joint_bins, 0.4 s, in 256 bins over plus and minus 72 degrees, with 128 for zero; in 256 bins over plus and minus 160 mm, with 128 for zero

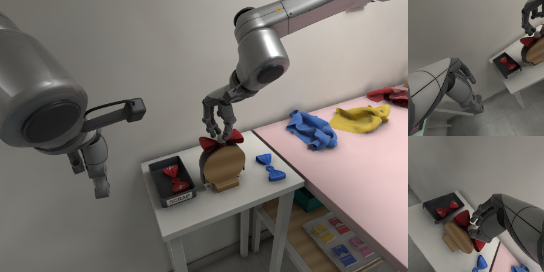R joints 117 58 -105 109 -100 52 -112, 600 -97 171, 1 -1 -100, 97 24 0, 16, tips 16 34 134, 26 66 136, 7 66 135, -11 44 71. L joints 101 82 -74 126 -97 75 -113, 506 187 237, 0 0 -100, -100 7 0, 19, tips 16 -26 122, 17 -75 123, 7 -47 80, -11 -43 71. Torso joints 575. Base. Camera 146 166 520, 75 -36 -56, -48 -88 -7

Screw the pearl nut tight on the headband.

128 128 128 128 128 127 127 24 128 126 128 128 122 128 128 125 128 128 128 128 128 128 128 128 128 128 128 47 128 128 128 128 128 128 128 128 128 128 128 128 128 128 128 128
